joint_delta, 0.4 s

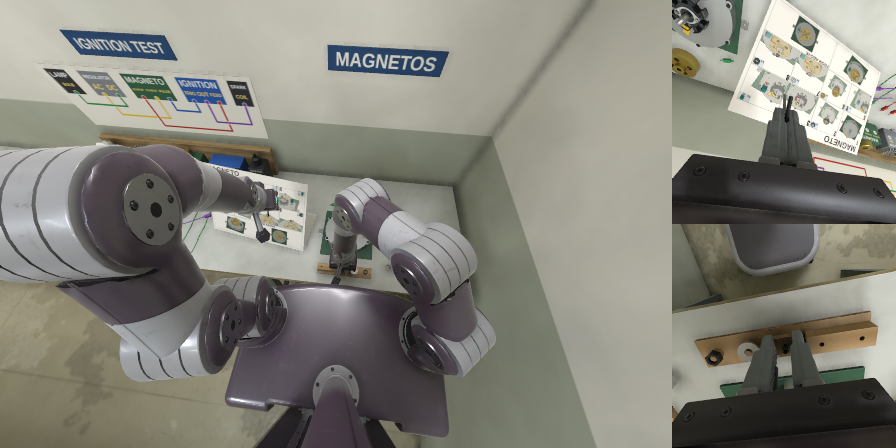R joints -42 41 52 85 -2 3 44, 289 14 836, -1 -1 -100, 0 100 -1, 20. L joints 11 -19 29 137 3 3 -2, 355 248 1151, 49 9 -87, -21 98 -1, 3. Torso joints 829. Base. Camera 7 9 1688, 49 6 -87, 11 -99 0

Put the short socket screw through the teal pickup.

R500499499500500503500480 L500500500500500500500497 B500500500
